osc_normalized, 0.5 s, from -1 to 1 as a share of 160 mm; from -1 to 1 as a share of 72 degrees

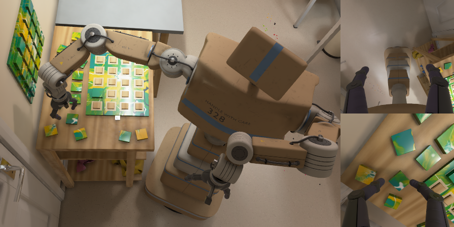R 224 -664 56, 0 1 -100, -92 38 0, 56, tips 0 -37 146, 0 36 147. L 347 -2 295, 0 0 -100, 0 -100 0, 126, tips 0 75 146, 0 -74 147. Base. Camera 667 -161 1328, -45 -6 -89, -38 92 14

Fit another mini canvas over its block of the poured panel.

[0.420, -0.149, -0.025, 0.006, 0.003, -0.272, 0.11, 0.000, 0.000, 0.000, 0.000, 0.000, 0.000, 0.000, 0.001, 0.001, 0.000, 0.000, 0.000, -1.00, 0.000, 0.000, 0.000, 0.000, 0.000, 0.000, 0.000, 0.000, 0.000]
